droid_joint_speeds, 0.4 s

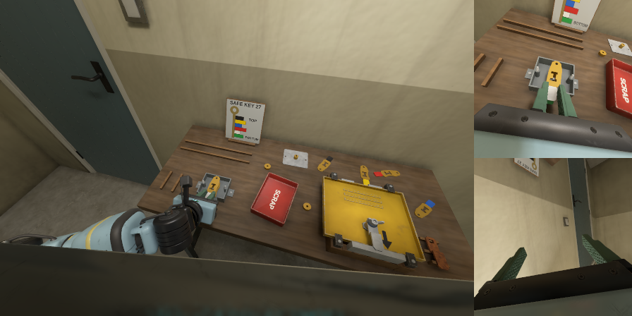R joints 102 38 -36 119 -106 81 29, 449 -107 1419, 70 62 -36, -69 72 -9, 110. L joints 41 40 -71 128 -8 -75 -111, 415 119 896, 78 -15 -60, -20 -98 -1, 19. Torso joints 499. Base. Camera 116 6 1421, 66 5 -75, 7 -100 0

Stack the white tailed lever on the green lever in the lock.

[0.00, 0.00, 0.00, 0.00, 0.00, 0.00, 0.00, 0.00, -0.03, -0.01, -0.02, -0.06, -0.05, 0.06, 0.03, 1.00, 0.000, 0.000, 0.000, 0.000]
